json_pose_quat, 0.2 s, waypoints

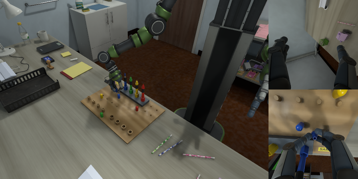R 438 -468 46, -1 0 -100, 4 -100 0, 7, tips 0 -12 146, 12 12 147, -12 12 147. L 546 222 406, 86 0 -51, -51 0 -86, 126, tips 0 75 145, 12 -74 147, -12 -74 147. Base. Camera 1047 142 775, -60 -46 -65, -60 80 -1
{"right": {"position": [0.438, -0.468, 0.046], "rotation": [0.002, -1.000, -0.018, 0.004], "gripper": 0.007, "thumb": [0.000, -0.012, 0.146], "index": [0.012, 0.012, 0.147], "middle": [-0.012, 0.012, 0.147]}, "left": {"position": [0.546, 0.222, 0.406], "rotation": [0.350, -0.615, 0.615, -0.349], "gripper": 0.126, "thumb": [0.000, 0.075, 0.145], "index": [0.012, -0.074, 0.147], "middle": [-0.012, -0.074, 0.147]}, "base": [0.000, 0.000, 0.000]}

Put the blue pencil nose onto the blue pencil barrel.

{"right": {"position": [0.438, -0.468, 0.054], "rotation": [0.001, -1.000, -0.017, 0.004], "gripper": 0.000, "thumb": [0.000, -0.005, 0.143], "index": [0.012, 0.007, 0.145], "middle": [-0.012, 0.006, 0.145]}, "left": {"position": [0.545, 0.222, 0.406]}}
